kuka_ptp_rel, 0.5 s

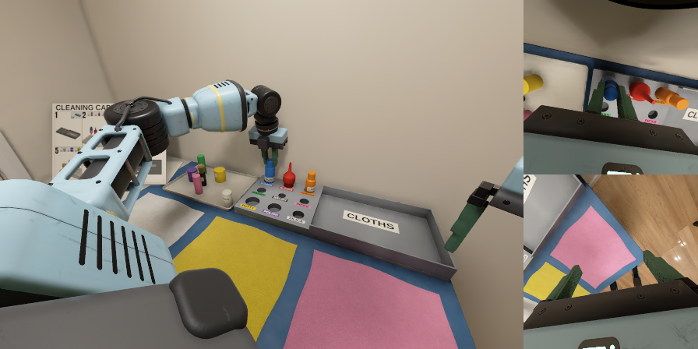R joints 149 7 -92 77 -65 97 -109, 498 19 203, 0 0 -100, 0 -100 0, 110. L joints -26 113 61 77 94 -83 37, 566 559 106, 20 10 -97, 49 -87 1, 22. Torso joints 331. Base. Head 55 30. Camera 190 74 407, 50 71 -50, 82 -57 0

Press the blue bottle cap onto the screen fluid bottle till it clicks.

R: PTP_REL {A1 -0.01, A2 0.07, A3 0.00, A4 0.13, A5 0.00, A6 -0.04, A7 0.05}
L: PTP_REL {A1 0.77, A2 0.24, A3 0.09, A4 -0.37, A5 0.20, A6 -0.89, A7 -0.25}
L: GRIP(0.3)
